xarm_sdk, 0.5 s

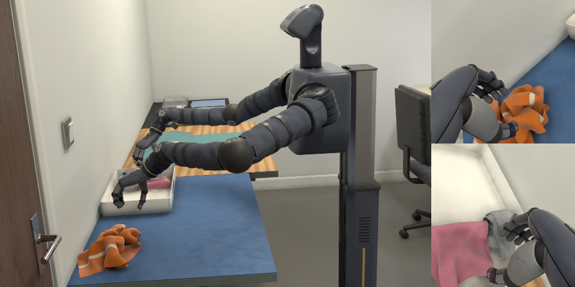R 675 -415 93, 4 3 -100, 76 65 4, 53, tips 15 13 125, 21 80 125, 4 81 125, -13 81 121, -27 83 109. L 662 157 138, 17 -3 -98, -97 16 -17, 44, tips 15 -18 124, 21 -76 126, 4 -76 125, -12 -77 122, -28 -79 109. Base. Camera 372 1731 748, 0 -97 -26, -100 1 -6
right.set_servo_cartesian([674.7, -415.4, 92.9, 177.4, 0.1, 130.9])
right.set_gripper_position(466)
right.move_thumb(15.0, 12.9, 124.7)
right.move_index(20.9, 80.3, 125.5)
right.move_middle(3.7, 80.8, 125.4)
right.move_ring(-12.7, 80.6, 121.2)
right.move_little(-27.3, 82.6, 109.1)
left.set_servo_cartesian([662.4, 157.3, 137.9, -170.0, 0.0, -99.5])
left.set_gripper_position(386)
left.move_thumb(14.9, -17.5, 124.2)
left.move_index(20.9, -76.1, 125.5)
left.move_middle(3.8, -76.2, 125.3)
left.move_ring(-12.3, -77.0, 122.0)
left.move_little(-27.8, -78.8, 109.2)
base.move(0.0, 0.0, 0.0)

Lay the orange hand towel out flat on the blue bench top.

right.set_servo_cartesian([673.1, -418.2, 113.4, 176.9, -0.3, 130.9])
right.move_thumb(15.1, 13.5, 124.3)
right.move_index(20.9, 80.8, 125.4)
right.move_middle(3.8, 80.9, 125.4)
right.move_ring(-12.7, 80.8, 121.2)
right.move_little(-27.2, 82.7, 109.0)
left.set_servo_cartesian([674.6, 158.5, 119.7, -170.0, 0.0, -99.0])
left.set_gripper_position(475)
left.move_thumb(14.9, -11.5, 124.2)
left.move_index(20.9, -82.1, 125.5)
left.move_middle(3.8, -82.2, 125.3)
left.move_ring(-12.3, -83.0, 122.0)
left.move_little(-26.8, -83.8, 109.2)
